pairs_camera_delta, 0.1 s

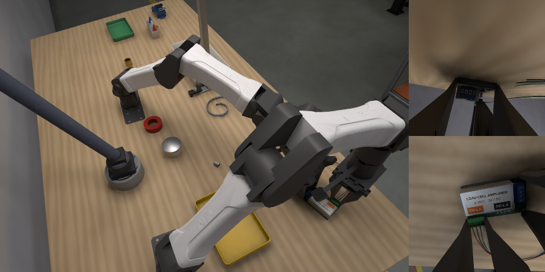R 316 152 635, 10 64 77, -63 -55 54, 19. L 260 135 682, 53 83 15, 76 -55 35, 49. Camera 1497, -8 -63 -77

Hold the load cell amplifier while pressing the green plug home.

R: position x=+0 y=+2 z=+2 rotation rx=+0.0 ry=+0.4 rz=+0.1 grip=-10 | L: position x=+0 y=+0 z=+0 rotation rx=+0.1 ry=+0.0 rz=-0.1 grip=-10
